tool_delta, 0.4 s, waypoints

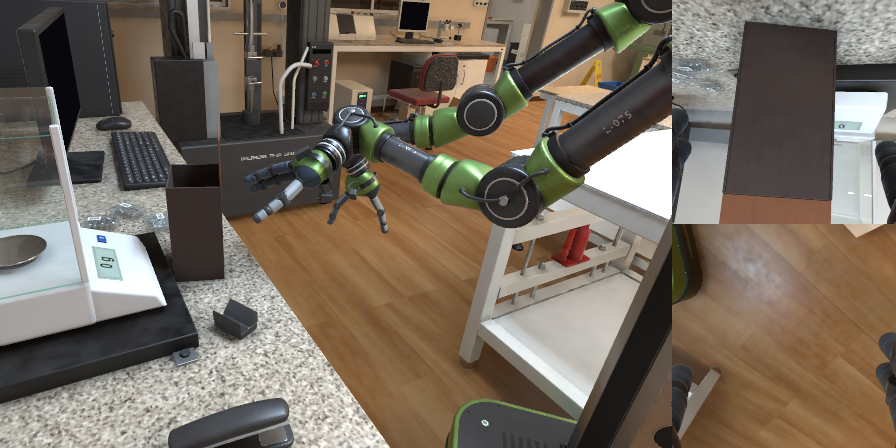R 106 590 1134, 0 100 0, -96 0 27, 126, tips 0 -75 146, 12 74 147, -12 74 147. L -119 384 810, -84 50 -20, 23 0 -97, 126, tips 0 75 145, 12 -74 147, -12 -74 147. Camera 1355, 4 47 88, 100 -8 0

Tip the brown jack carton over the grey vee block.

R500500500 L502500598501499500500
